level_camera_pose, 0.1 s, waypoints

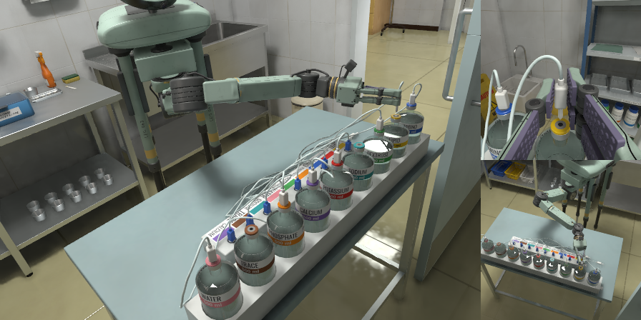R 378 417 917, 90 8 -42, -42 0 -91, 14. Base. Camera 666, -6 53 84, 99 12 0
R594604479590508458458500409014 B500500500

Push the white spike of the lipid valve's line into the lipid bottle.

R594605479591508459459500409000 B499500500
